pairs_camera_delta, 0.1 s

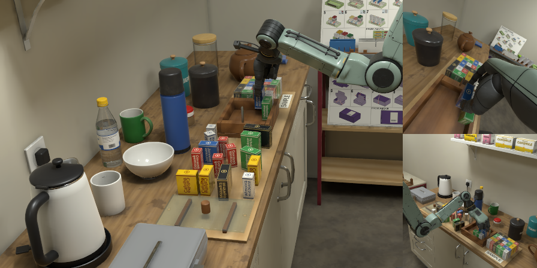R 196 -158 1839, -11 86 50, 27 -46 85, 32, tips 19 22 148, 20 91 150, 8 54 76, -14 51 68. Camera 776, -9 -90 -42

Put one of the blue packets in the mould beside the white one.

position x=+1 y=+15 z=+7 rotation rx=+0.0 ry=-0.1 rz=+0.1 grip=-15 thumb thumb_x=+0 thumb_y=+6 thumb_z=-1 index index_x=+0 index_y=-6 index_z=+0 middle middle_x=+0 middle_y=+0 middle_z=+0 ring ring_x=+0 ring_y=-1 ring_z=+0
